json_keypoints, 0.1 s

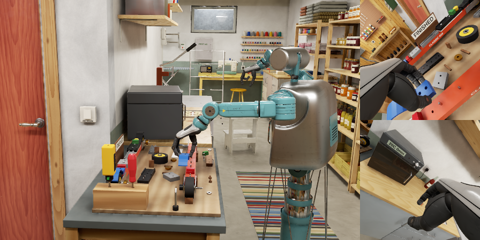R 459 -308 1217, 17 5 -98, 95 26 18, 21, tips 15 22 125, 15 72 126, 6 44 74. L 313 668 1021, 1 -3 -100, -89 -45 0, 29, tips 15 -24 124, 24 -68 125, 7 -68 125. Base. Camera -486 1968 1495, 52 -83 -21, -84 -54 1
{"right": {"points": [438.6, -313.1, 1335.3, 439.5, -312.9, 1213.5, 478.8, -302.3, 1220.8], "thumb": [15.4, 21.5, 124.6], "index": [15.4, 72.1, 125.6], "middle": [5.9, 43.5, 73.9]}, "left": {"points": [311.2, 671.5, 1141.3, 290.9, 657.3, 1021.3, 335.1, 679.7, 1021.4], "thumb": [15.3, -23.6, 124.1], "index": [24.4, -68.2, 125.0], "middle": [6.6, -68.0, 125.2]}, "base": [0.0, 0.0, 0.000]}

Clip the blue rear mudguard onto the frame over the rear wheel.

{"right": {"points": [438.9, -313.1, 1335.6, 439.7, -313.0, 1213.8, 479.2, -302.4, 1221.2], "thumb": [15.6, 21.3, 124.6], "index": [15.3, 71.9, 125.6], "middle": [5.7, 43.8, 73.6]}, "left": {"points": [275.0, 710.6, 1146.9, 260.6, 701.2, 1026.9, 291.2, 717.5, 1027.0], "thumb": [19.3, -60.7, 109.8], "index": [21.9, -50.3, 119.0], "middle": [5.5, -48.9, 117.3]}, "base": [0.0, 0.1, 0.000]}
